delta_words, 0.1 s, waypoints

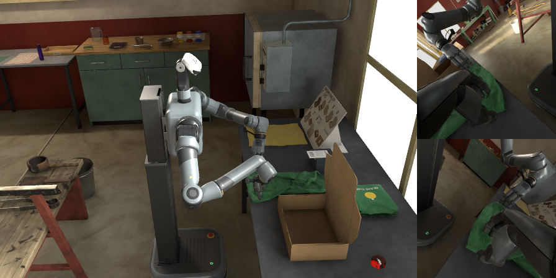R 199 1159 1534, 1 100 3, -6 -3 100, 42, tips 17 17 123, 26 76 125, 6 76 125, -15 76 121. L 212 1158 1802, 0 100 -2, 20 2 98, 42, tips 17 -18 124, 26 -75 125, 6 -76 125, -15 -76 121. Base. Camera 1210, -2 48 87, 100 4 0

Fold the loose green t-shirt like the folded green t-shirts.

R right 1 down 1 open 1t500500500i500500500m500500500r500500500 L right 1 down 1 tipaway 0 close 1t501499501i500500500m500500500r500500500 B500500500
